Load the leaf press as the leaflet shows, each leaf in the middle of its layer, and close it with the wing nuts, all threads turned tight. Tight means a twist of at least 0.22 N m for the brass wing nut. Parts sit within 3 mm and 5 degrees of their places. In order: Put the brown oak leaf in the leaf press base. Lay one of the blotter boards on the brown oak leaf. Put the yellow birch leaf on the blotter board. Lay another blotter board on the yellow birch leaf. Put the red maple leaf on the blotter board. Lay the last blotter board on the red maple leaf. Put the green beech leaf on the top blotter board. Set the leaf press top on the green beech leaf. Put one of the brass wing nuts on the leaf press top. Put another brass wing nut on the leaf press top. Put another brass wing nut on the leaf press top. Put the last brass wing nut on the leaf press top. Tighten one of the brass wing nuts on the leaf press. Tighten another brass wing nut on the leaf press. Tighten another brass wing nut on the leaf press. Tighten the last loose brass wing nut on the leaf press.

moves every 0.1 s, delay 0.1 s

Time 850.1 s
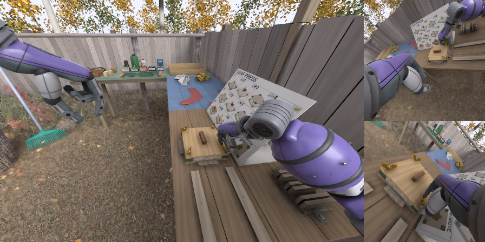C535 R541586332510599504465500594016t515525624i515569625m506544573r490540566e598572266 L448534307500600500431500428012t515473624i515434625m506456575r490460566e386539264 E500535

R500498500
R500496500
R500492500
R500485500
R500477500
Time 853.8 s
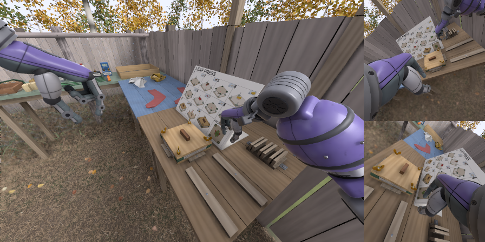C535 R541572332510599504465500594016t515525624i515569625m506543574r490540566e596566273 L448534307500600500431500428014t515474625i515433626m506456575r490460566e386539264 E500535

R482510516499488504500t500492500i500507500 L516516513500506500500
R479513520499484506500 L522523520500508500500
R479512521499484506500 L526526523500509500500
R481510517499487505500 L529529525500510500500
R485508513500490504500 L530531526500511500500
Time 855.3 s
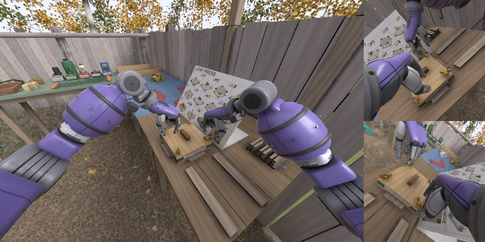C535 R528579343498600502438497579027t515518624i515576625m506543574r490540566e589569277 L489578342500600499404500472014t515474625i515433626m506456575r490460566e421559288 E500535

L502523501
L500517500
L500511500
L500509500
Li500499500
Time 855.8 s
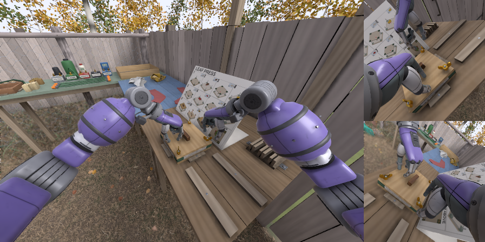C535 R528579343498600503438496579027t515518624i515576625m506543574r490540566e589570277 L491588344500600501403501474014t515474625i515434626m506456575r490460566e423564287 E500535

L499509500
Lt500499500i500498500
Lt500499500
hold
hold
R500500502
hold
R500501502 Lt500499500i499498500
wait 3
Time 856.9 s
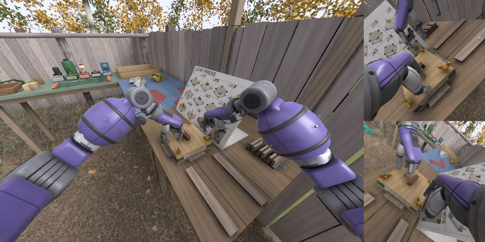C535 R528579343498600503438496579027t515518624i515576625m506543574r490540566e589569277 L491588344500600501403500474014t515474624i515433625m506456575r490460566e423564287 E500535

R511505504 Lt501494499i501505499m500500499r500500499
R520511506 Lt501488498i501510498m500500497r500500497
R516517505 Lt501485496i502514496
R506519501 Lt499501500i499496501m500500501r500500501
R507514493 Lt500505501
R510505485 Lt500509503
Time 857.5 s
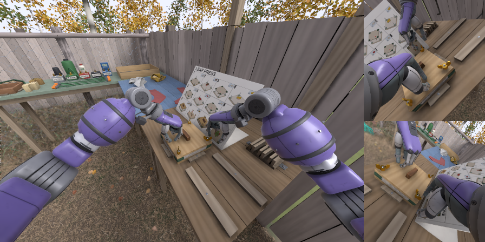C535 R534585344497600502438497579027t515518624i515576625m506543574r490540566e592572274 L491588344500600501404500474002t515467622i516442623m506457572r490460564e423564287 E500535

R504501480 Lt499509502i499492502
R494501479 Lt499509502i499492502
R483501485 Lt499510502i499492502
R478500494
R477500505i501498500 Lt500510502i499491502
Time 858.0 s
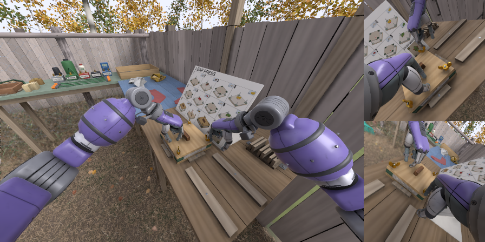C535 R533586336498600503439496579028t515518624i514577625m506543574r490540566e595574268 L491588344500600501404501474009t515470624i516436625m506456574r490460566e423564287 E500535

R481501516 Lt500510502
R492502522i500502501 Li499492501
R503501524i500504501
R514501518
R521500510i499504500
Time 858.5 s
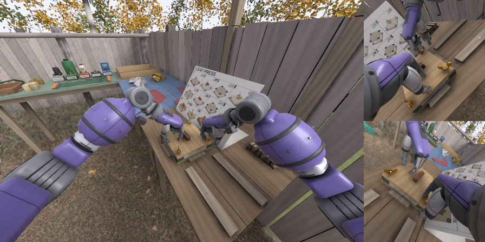C535 R527587341498600502438497579026t515517624i516573625m506543574r490540566e589573275 L491588344500600501404501474015t515474625i515431626m506456574r490460566e423564287 E500535

R523501499i499503500 Li499497500
R520501489i499501500 Li499498500
R510501481i499498500 Lt500506500i499499500
R499501478i500496500 Lt500505500i500501500
R488501482i500494500 Li500501500
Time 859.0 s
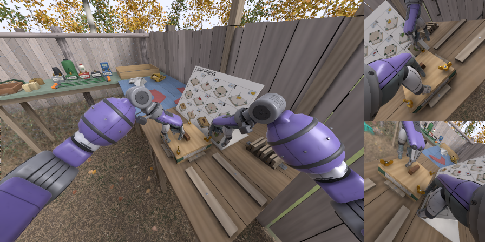C535 R536586341497600503438496579030t515517624i515581626m506543574r490540566e595573270 L491588344500600501403500474018t515476625i514429626m506456574r490460566e423564287 E500535

R480501489i501494500 Lt500503500i500501500
R476501500i502494500 Li500502500
R477501510i502496499 Lt500501501
R486501519 Lt501500501
R497501523i501504500 Lt501500501i501503500
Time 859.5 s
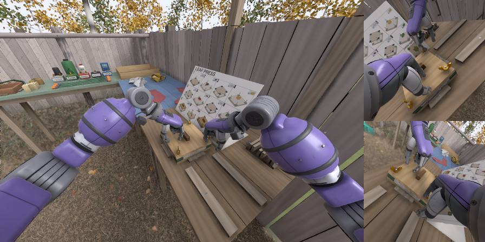C535 R528587337497600503439496579025t515517624i515571625m506543574r490540566e591574272 L491588344501600501404501474019t515477624i514430626m506456574r490460566e423564287 E500535

R509501522i500506501 Lt501500501i501504500
R518501515i499506501 Lt501499500
R523500504i499505501 Li501505499
R522501493i499503500 Lt500499500i500506499
R514501484i499499500 Lt500498500
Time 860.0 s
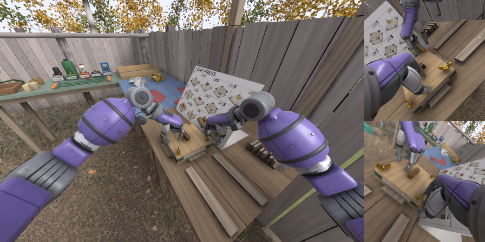C535 R533587344498600503438497579029t515518624i516579626m506543574r490540566e591573273 L491588344501600501404501474018t515476625i515430626m506456574r490460566e423564287 E500535

R503501478i500496500 Lt500498500i500504499
R491501479i501494500 Lt500497500
R481501484i502494500 Li500501500
R471501491i502495500 Lt500496499i500498500
R470502504i501505501 Lt501495499
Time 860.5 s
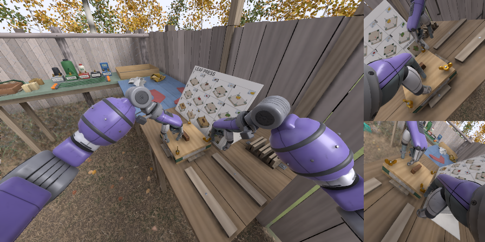C535 R536586337498600504440496580026t515517624i514574625m506543574r490540566e595574268 L491588344499600501404499474015t515477625i515436625m506456574r490460566e422564287 E500535

R480503518i500511501 Lt501495499i500498500
R492503524i500513501
R506502524i499513501 Lt501497500
R514501519i499509501
R521500509i498507500 Li500499501
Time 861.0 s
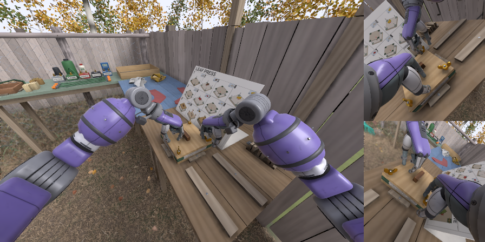C535 R528587342498600502438497578027t515518624i517575625m506543574r490540566e589574275 L491588344500600501404500474014t515474624i515433625m506456574r490460566e423564287 E500535

R522501498i499501500
R516501487i500496500 Lt501497500
R508501480i500495500 Lt501496500
R498501480i500496500 Li499498501
R488501484
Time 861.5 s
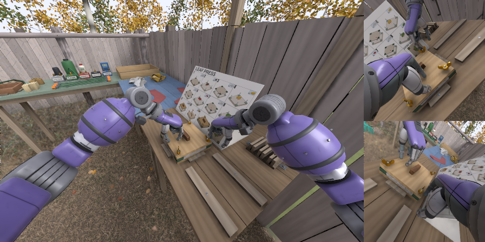C535 R536587339498600503438496579028t515517624i515578626m506543574r490540566e595573269 L491588344500600501404500474014t515474624i515433625m506456574r490460566e423564287 E500535

R481501492
R476502501i501499500
R479501512i501500500 Li499497500
R486501520
R500501523i500503500 Lt502496499i499497500
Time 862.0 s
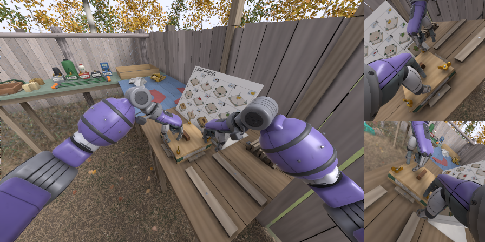C535 R528587337498600503438496579026t515517624i515573625m506543574r490540566e591575272 L491588344500600501403501474014t514474625i515434626m506456574r490460566e423564287 E500535

R510501522i500504500
R519501514
R522501504i499504500
R519502494
R510502488i499498500 Lt502496500
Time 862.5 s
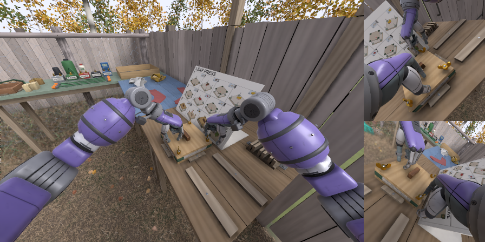C535 R532587345498600503438496578029t515517624i516579625m506543574r490540566e591573273 L491588344500600501403501474014t515474624i515433625m506456574r490460566e423564287 E500535

R503501488i500498500
R500500491i500498500
R499501496
Ri500499500
R500501501
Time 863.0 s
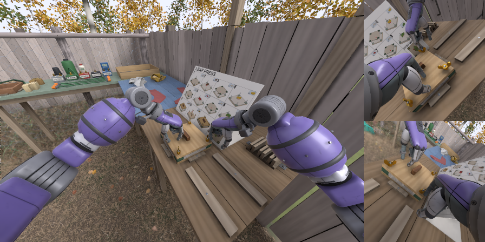C535 R535587339498600503438496579028t515517624i515577625m506543574r490540566e595574269 L491588344500600501403500474014t515474625i515433625m506456574r490460566e423564287 E500535

Li500498501
hold
R499501498
R498501494
R496501493 Lt502496499i500497500
R494500494
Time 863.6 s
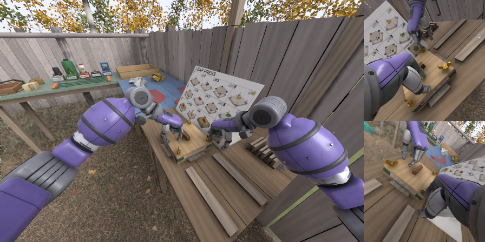C535 R535587337498600503438496579028t515517624i515577625m506543574r490540566e595574269 L491588344500600501404501474014t515474625i515433626m506456574r490460566e423564287 E500535

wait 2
R499501500
hold
R498501500i501500500
R495501500 Lt501496500
R492501499 Li499498501
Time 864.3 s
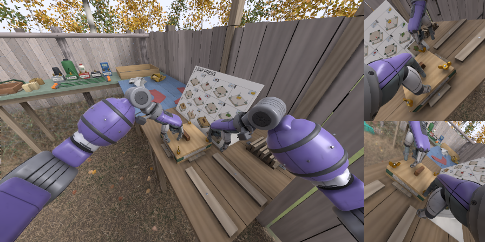C535 R533587336498600503439496579027t515517624i514576625m506543574r490540566e595574268 L491588344500600501404500474014t515474624i515432625m506456574r490460566e423564287 E500535

R490501499i502500501
R489501501
hold
Ri501504500
Lt501496499
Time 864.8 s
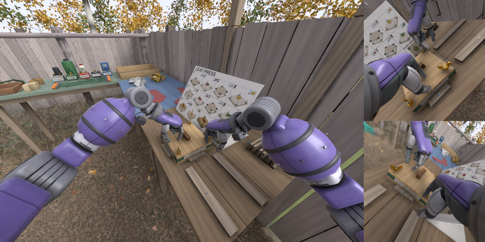C535 R530587336498600503439496579026t515517624i516573626m506543574r490540566e593575270 L491588344500600501404501474014t515473625i515433626m506456574r490460566e423564287 E500535

Ri500505500
Ri499506500
R497501504 Li500497500
R495501507 Lt501499500
R495501509i499506500
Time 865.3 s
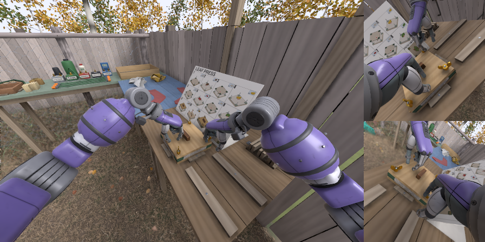C535 R529587337498600503438496579027t515517624i516574625m506543574r490540566e592575270 L491588344501600501404501474011t515471624i515433625m506456574r490460566e422564287 E500535

R496501509i499506501
R498501507 Lt500501501
hold
Lt500502501
hold
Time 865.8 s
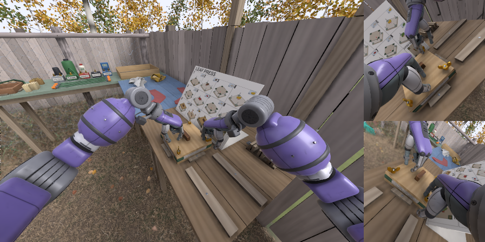C535 R528587339498600503438497579028t515517624i515578626m506543574r490540566e590575273 L491588344500600501404501474011t516471624i515433625m506456574r490460566e423564287 E500535

Ri499502499 Lt500503500
R501501505i499501499 Lt500504500
R501501508 Li499498501
R502500509i499501500 Lt499504501
R504500509
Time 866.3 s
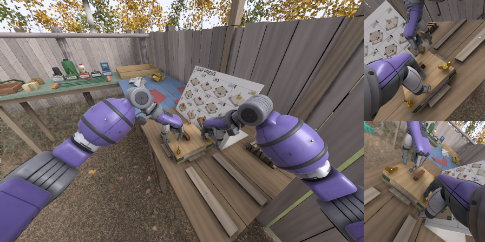C535 R528587341498600503438496578028t515517624i515577625m506543574r490540566e590574273 L491588344501600501404501474012t515472624i515434625m506456574r490460566e423564287 E500535

R504501506 Li500496501
R503501503 Lt500504501
Li500496501
Lt499505501
Li499495501
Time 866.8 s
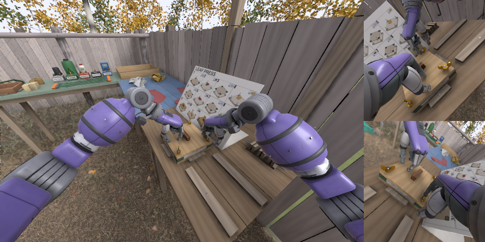C535 R529587343497600503438496578028t515517624i515577625m506543574r490540566e589574274 L491588344501600501404501474012t516472624i515434625m506456574r490460566e423564287 E500535

R503501503i499500500 Lt499506501
R506501504
R509501504 Lt499506502
R510501502 Lt499507502
R507501501i500499500
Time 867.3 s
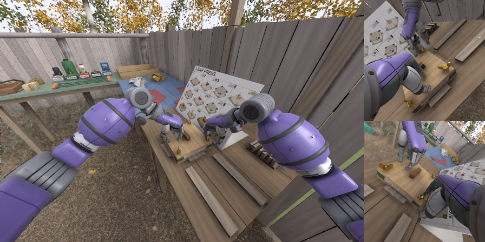C535 R531587343497600503438496578028t515517624i515578625m506543574r490540566e590573273 L491588344501600501404501474012t515472624i515434625m506456574r490460566e423564287 E500535

Ri500498500 Lt499508501i500495501
Ri500497500
Li500496501
Ri500496500
R503501500 Lt499507501
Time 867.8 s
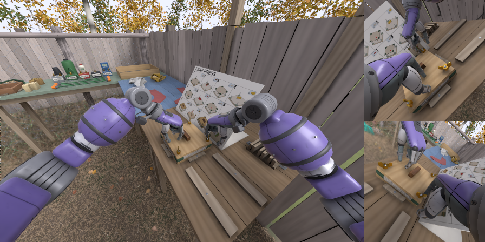C535 R532587343497600503438496579029t515517624i515578626m506543574r490540566e591573273 L491588344501600501404501474014t515474624i515432626m506456574r490460566e423564287 E500535

R506501498i500496499
R507501495i500496499 Lt499506501
R506501494i500495499
R504500495
Lt499505501
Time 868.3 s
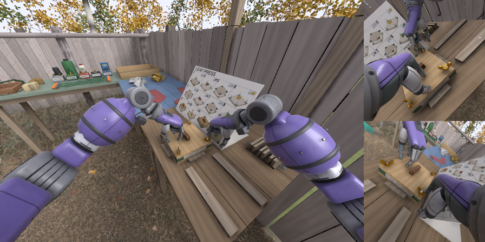C535 R535587341498600503438496579028t515517624i515578625m506543574r490540566e593573271 L491588344501600501404501474015t515475625i515432626m506456574r490460566e423564287 E500535

Li499496500
Ri500494500
Ri501494500
R500501498 Lt499505501
R500501494 Li500498500
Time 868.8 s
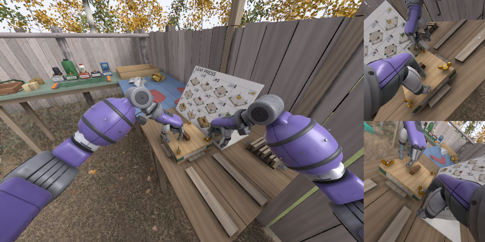C535 R535587341498600503438496579028t515517624i514577625m506543574r490540566e594573270 L491588344500600501404500474015t515474625i515431625m506456574r490460566e423564287 E500535

R499501492i501494500 Li500499500
R497501491 Lt500504500
R497501493
hold
R498501498i502493499 Li500500501
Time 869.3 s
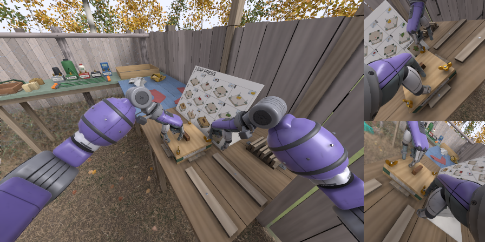C535 R535587338498600503439496579028t515517624i514577626m506543574r490540566e595574269 L491588344500600501403500474016t515476624i515432625m506456574r490460566e423564287 E500535

Lt500502501
Li499500501
R497501498 Lt500500501
R494501496 Li499499500
R492501494
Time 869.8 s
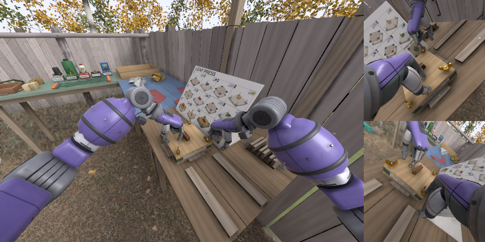C535 R535587338498600503439496579027t515517624i515576625m506543574r490540566e595574269 L491588344501600501403501474016t514476625i515433626m506456574r490460566e423564287 E500535

R489501495 Lt500500501
R489501496 Lt500499500
Ri503496500
R492501497i503498500
Lt501498500
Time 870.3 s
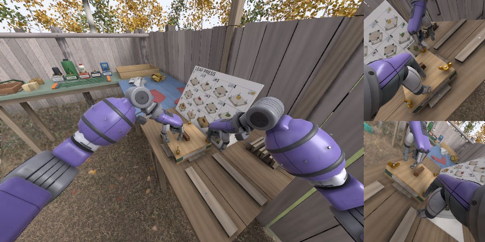C535 R532587336498600503440496580026t515517624i514573625m506543574r490540566e594575269 L491588344500600501403500474016t514475625i515432626m506456574r490460566e423564287 E500535

Ri503499500
Ri503500500 Li500500499
R492501498i503501501 Lt501498500
R490501498i503502501 Li500501500
R488502498 Lt501498500
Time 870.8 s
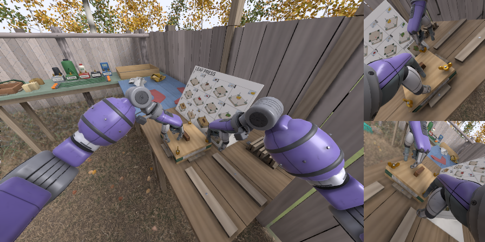C535 R532587337498600503440496580025t515517624i515572625m506543574r490540566e593575269 L491588344499600501404500474015t514475625i515432625m506456574r490460566e422564287 E500535

R487502498i504505501 Lt502498500
Ri504507501
Ri504509502 Lt502497499
Ri504510502
Ri505512502 Lt502496499
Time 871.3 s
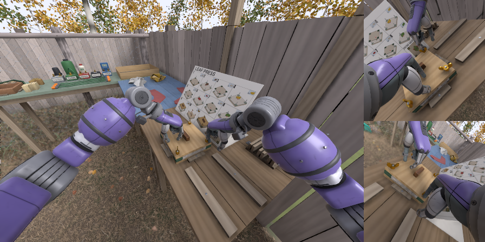C535 R531587337498600503441496580024t515518624i515569624m506543574r490540566e592575270 L491588344500600501404500474015t514475624i515433625m506456574r490460566e422564287 E500535

R490502497i505513502
R497501497i505514502 Lt502496500
R504500496i505515501
R507499498i505515501
R506496502
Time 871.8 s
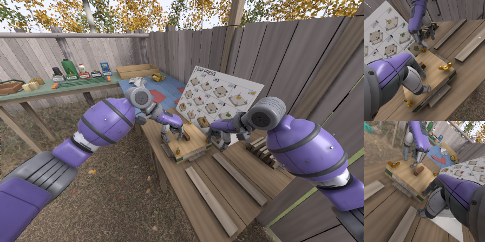C535 R534587336498600503440497580028t515518624i518577626m506543574r490540566e594574269 L491588344501600501404501474013t515473624i515432625m506456574r490460566e423564287 E500535

R503490503i503508500 Lt502498500
R500484503i501505500 Lt502499500i501500500
R495483507i498497500
R491485513i496492499
R485492523i496492499 Lt501500501i500501501
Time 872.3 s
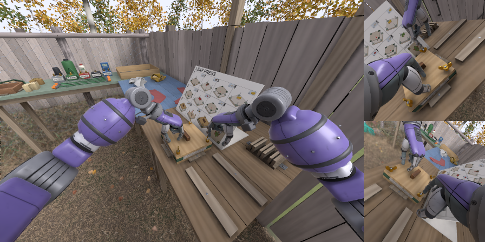C535 R534580338498600503438496579031t515517624i519583626m506543574r490540566e594571271 L491588344501600501404501474013t516472624i515432625m506456574r490460566e423564287 E500535

R479497532i496495499
R474500539i498498500 Li500501500
R473501542 Lt501500500
R473501542
R475501540 Lt501501500
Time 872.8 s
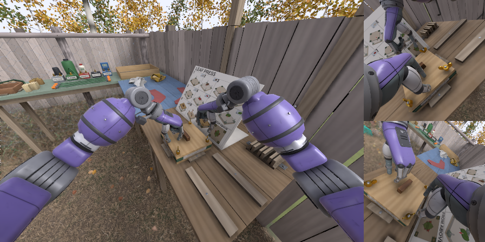C535 R522579356498600502438497579028t515517624i515577625m506543574r490540566e580567284 L491588344500600501404501474013t516472624i515432626m506456574r490460566e423564287 E500535

R478501535
R480501530 Lt501501500
R485500523
R490501517
R495501510 Lt500501501i499500500
